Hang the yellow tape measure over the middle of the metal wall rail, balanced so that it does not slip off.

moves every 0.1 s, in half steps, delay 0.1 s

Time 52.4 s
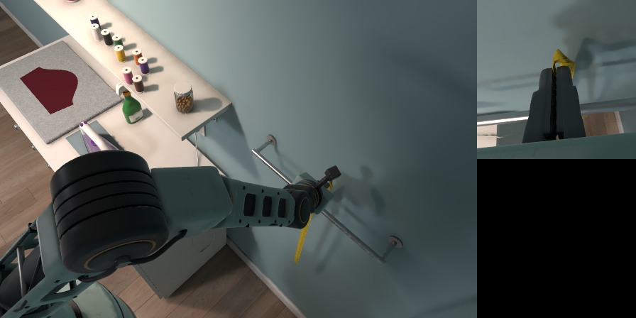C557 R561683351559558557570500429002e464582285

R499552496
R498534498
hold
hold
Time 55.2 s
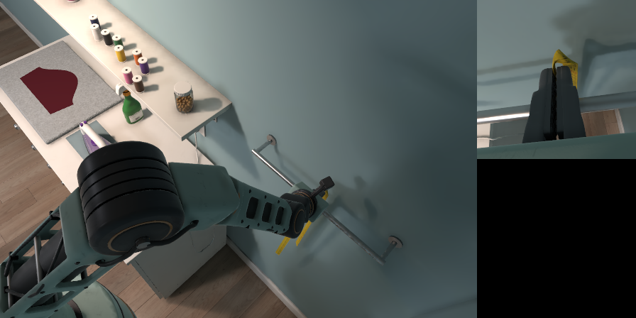C557 R560692351559557557570499428002e467587291

hold
hold
hold
hold
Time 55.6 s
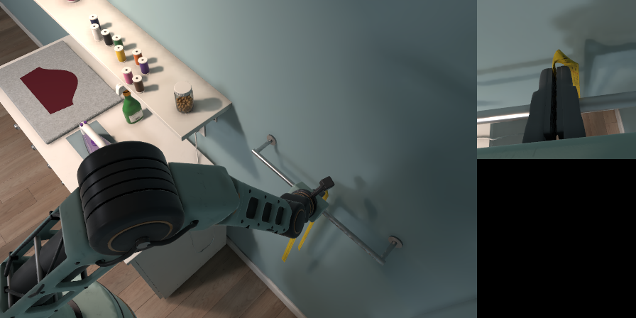C557 R560692351559557557570499428002e467587291

hold
hold
hold
hold
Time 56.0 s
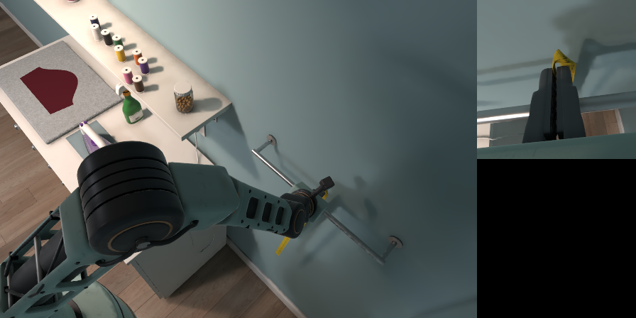C557 R560692351559557557570499428002e467587291

hold
hold
hold
hold
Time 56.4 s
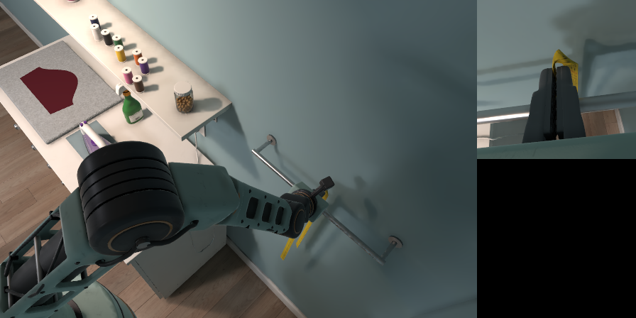C557 R560692351559557557570499428002e467587291

hold
hold
hold
hold
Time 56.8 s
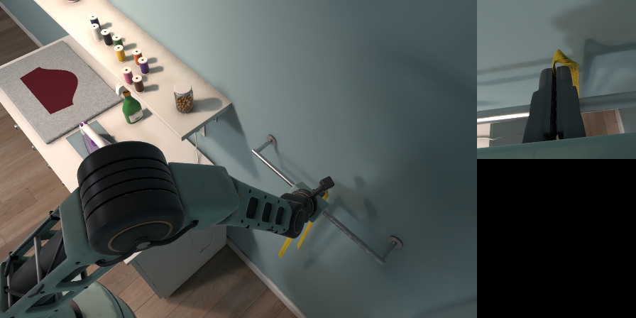C557 R560692351559557557570499428002e467587291

hold
hold
hold
hold
